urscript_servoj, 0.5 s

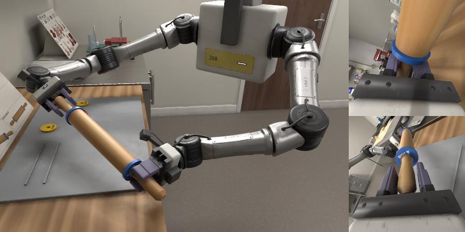R joints 62 41 -52 59 140 -71 130, 667 -269 158, 18 97 -19, 82 -25 -52, 40. L joints 64 23 -85 79 -33 -47 29, 732 71 89, 98 -19 2, -3 -25 -97, 31. Torso joints 316. Base. Camera 1122 406 517, -75 -47 -46, -55 84 3
servoj([1.0778, 0.7222, -0.9036, 1.0317, 2.4381, -1.2416, 2.2724]) # right
rq_move(147) # right
servoj([1.1234, 0.4055, -1.4847, 1.3755, -0.5775, -0.8122, 0.5097]) # left
rq_move(170) # left
set_torso([0.316])
set_base([0.000, 0.000, 0.0000])

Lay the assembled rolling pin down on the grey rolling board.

servoj([1.0038, 0.6599, -0.6960, 1.0232, 2.2657, -1.3117, 1.1082]) # right
servoj([1.1198, 0.4048, -1.4756, 1.3740, -0.5805, -0.8088, 0.5287]) # left
rq_move(197) # left
set_base([0.000, 0.000, 0.0002])
